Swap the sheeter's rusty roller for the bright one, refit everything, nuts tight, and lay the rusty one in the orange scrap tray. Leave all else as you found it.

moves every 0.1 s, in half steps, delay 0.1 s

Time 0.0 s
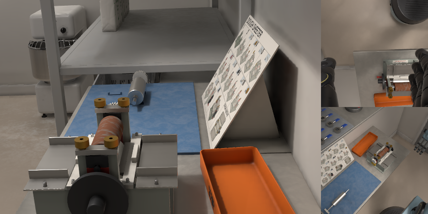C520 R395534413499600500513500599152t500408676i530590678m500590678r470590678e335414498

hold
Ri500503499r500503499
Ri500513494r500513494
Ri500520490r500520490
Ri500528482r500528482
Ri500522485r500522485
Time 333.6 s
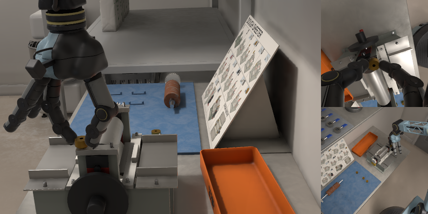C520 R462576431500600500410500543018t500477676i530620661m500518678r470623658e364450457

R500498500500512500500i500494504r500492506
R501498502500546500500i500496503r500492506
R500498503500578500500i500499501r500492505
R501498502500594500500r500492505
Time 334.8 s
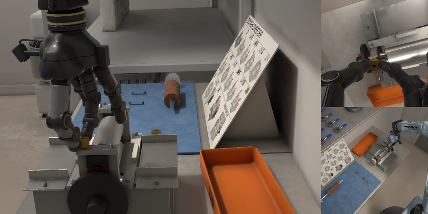C520 R462576431500600500543500590016t500479675i530607671m500518678r470595676e376441473

R502498499503596500500
R500498500500596500500i500497501
R500498500500598500500
R500500500500598500500i500497501
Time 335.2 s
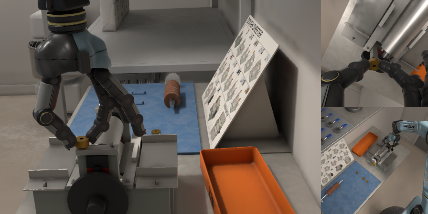C520 R462576431500600500592500540016t500479675i530600674m500518678r470594676e382439480

R500500500501598502500i500496501m500460477
R500500500501598502500
R499500498500598500500
R500500500500598500500e520498528
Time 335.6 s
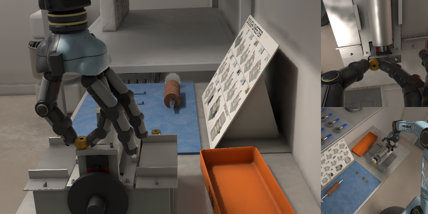C520 R462576431500600500595500468016t500479675i530595676m500518678r470594676e388438487

R498500501500598500500
R498500501500598500500
R498500501500598500500
R498500501501598502500
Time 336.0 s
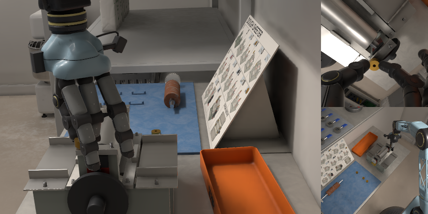C520 R462576431500600500550500413016t500479675i530595676m500518678r470594676e393438494

R498500501503598500500
R500500503500596500500
R500500503500596500500
R500500503501598502500
